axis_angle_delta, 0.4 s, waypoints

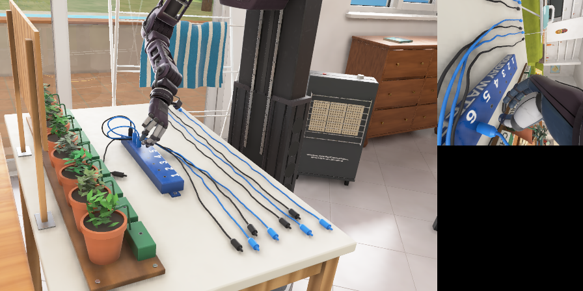R 398 -20 66, 59 -19 -79, 28 96 -2, 18, tips 12 24 104, 20 54 106, 5 55 105, -8 34 53, -18 34 48. Base. Camera 1025 857 536, -66 -63 -40, -72 69 9

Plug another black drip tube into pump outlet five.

position: 0.1 -0.1 0.3; rotation: 0.27 0.91 0.31 17.6; gripper: 1.8; thumb: 0.0 0.0 0.0; index: 0.0 0.0 0.0; ring: 0.0 0.0 0.2; little: 0.0 0.0 0.0
base: 0.0 0.0 0.0
